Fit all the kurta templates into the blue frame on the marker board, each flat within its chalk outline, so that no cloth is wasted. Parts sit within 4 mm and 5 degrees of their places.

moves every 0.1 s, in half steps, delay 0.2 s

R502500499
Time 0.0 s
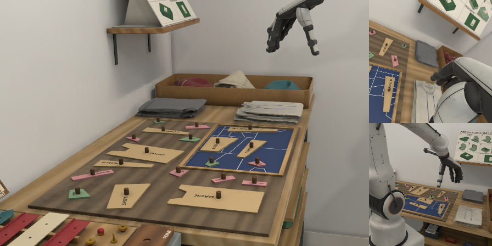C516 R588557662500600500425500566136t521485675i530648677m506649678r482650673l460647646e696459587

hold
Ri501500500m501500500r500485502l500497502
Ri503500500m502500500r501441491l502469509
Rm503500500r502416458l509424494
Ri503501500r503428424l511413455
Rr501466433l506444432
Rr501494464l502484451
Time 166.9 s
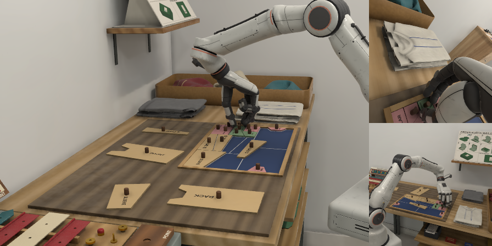C516 R544619667500600500592500539022t521546677i534592678m509587678r486558593l470556583e596526590

R502484499
R502478499
R502470499
R502464491500496500500
R504460476500490500500
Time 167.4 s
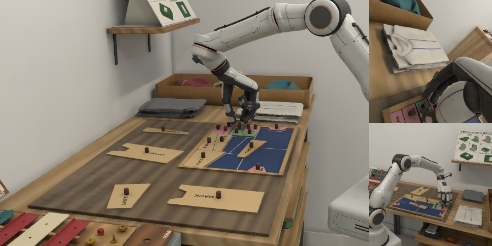C516 R544616667500600500592500539020t521546677i534587678m509587678r486557594l469556584e596525589

R505466449500478500500
R505478418500464500500
R508488395500454500500
R509494386500450500500
R511500383500450500500
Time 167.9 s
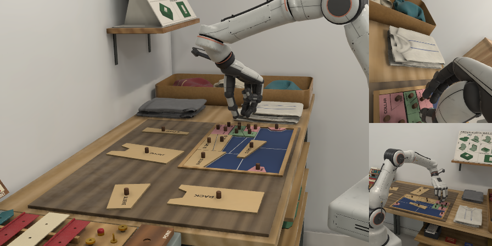C516 R545608654500600500582500557020t521546677i534587678m509587678r486557594l469556584e604517580

R509506386500450500500
R509512386498450499500
R509516392498452499500
R507518409498460501500
R506514436498474501500
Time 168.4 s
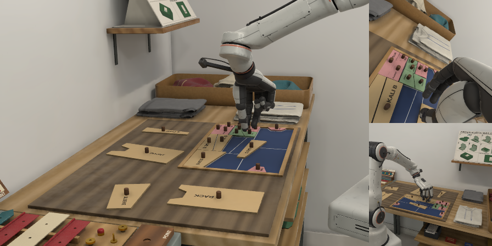C516 R547610622500600501546499589020t521546677i534587678m509587678r486557594l469556584e626507561

R504508468496486501500
R501502489
hold
hold
hold
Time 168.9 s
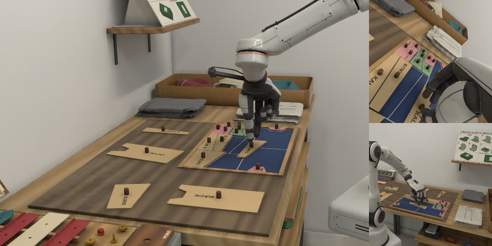C516 R548612610500600500529500596020t521546677i534587678m509587678r486557594l469556584e636505557

hold
R501506502
R501514502
R502522501
R502524501
R502520499
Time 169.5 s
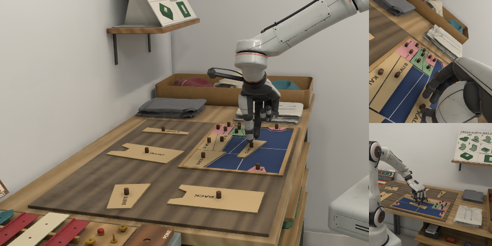C516 R548614611500600500530500595020t521546677i534587678m509587678r486557594l469556584e635505557

R502514499
hold
hold
hold
Rt500506500i500496500m500495500
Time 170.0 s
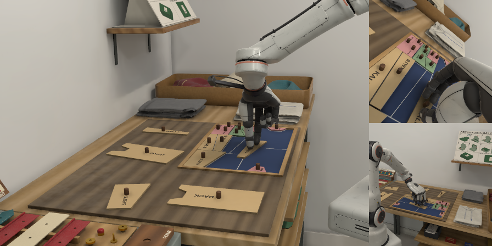C516 R548619611500600500530500595020t521546677i534587678m509587678r486557594l469556584e633505558

hold
Ri500495500
Rt500505500i500495500m500495500
Rt500505500i500495500m500495500
Rt500505500i500495500m500495500
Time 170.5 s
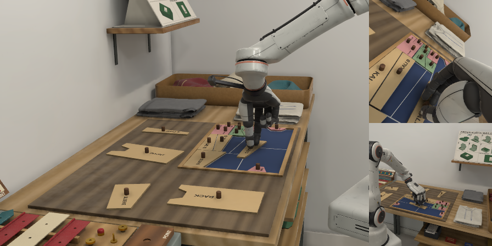C516 R548619611500600500530500595010t522552677i534583678m509582678r486557594l469556584e633505558

Rt500501500i500495500m500495500
Rt500503498i500499499m499499499
Rt500504498r500501497l501500498
Rr500500496l501500497
R500490500r500500496l501500496
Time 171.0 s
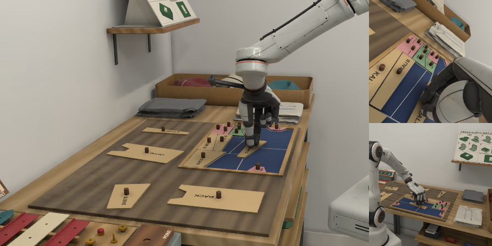C516 R548618611500600500530500595003t522554677i534578678m509577678r486557594l469556584e633505557

R500472500r500501497
R489460515500498500500
R467456540500492500500
R449470559499488498500
R444492564500488500500
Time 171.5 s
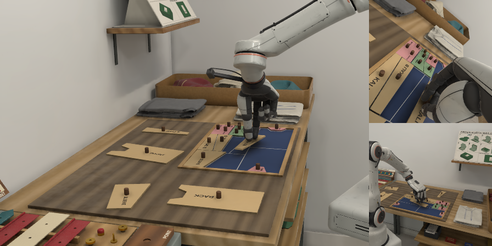C516 R546613613500600500529500596002t521556676i534580678m508578678r486558589l470556580e634505557

R459508548502490499500
R481506523502496501500
hold
hold
hold
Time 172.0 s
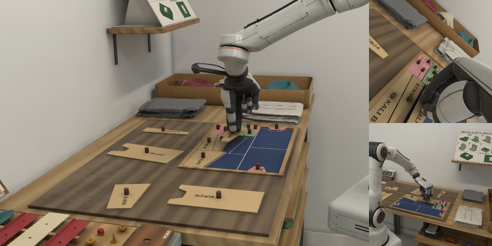C516 R536611624501600499521500598002t522556676i534580678m509578678r486558589l470556580e625507561

R501508496504498499500
R500518494506498498500t500502500i499498500r499500499l500501499
R503522495506498498500
R503520497
R501516498
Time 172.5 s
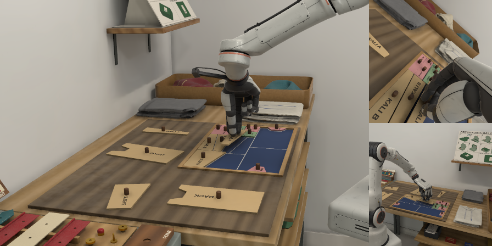C516 R536614623501600503520497598002t521555676i534580678m509578678r486558588l470556580e624507561

R502514499499500498500
R502510501
R502506501
R501502502
R501502502
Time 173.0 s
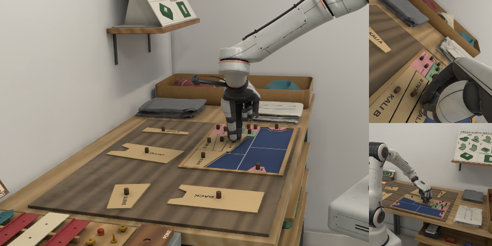C516 R536618623502600503520496598002t521555677i534579678m508578678r486558588l470557579e622507561

R501502502
R502502499
R502502499
hold
hold
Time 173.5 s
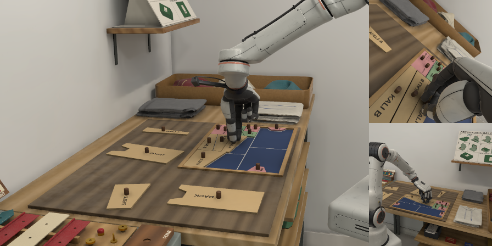C516 R536619623502600503520496598002t521556677i534579678m508578678r486558588l470557579e621508562

Rt500501500
Rt500501500i500501500m500500501
R502498499t500499500m500501500
Rt500498500i500502500m500502500
Rt500497500i500503500m500503500
Rt500497500i500503500m500504500
Rt500492500i500507500m500507500r500500502l500499502
Ri500505500r500500503l500500502
Rl501499503
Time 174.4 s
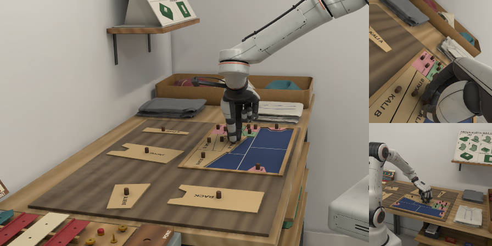C516 R536619623502600503520496598009t521552677i534583678m508582678r486558588l470557579e621508562

Rr500500503l501500502
Rr500500503l501500502
R501496502l500500502
R501492502r500499502
R502486499
R502478499
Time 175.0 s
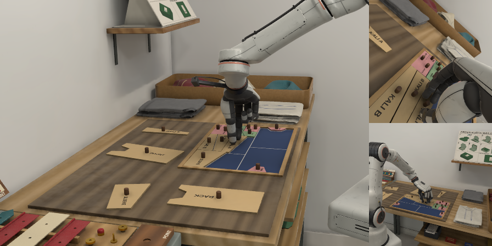C516 R536619623502600503520496598020t521546677i534587678m509587678r486558593l470556583e621508562

R502470499
R495466505500498500500
R485464512498496501500
R461470527496494501500
R435480546497490503500
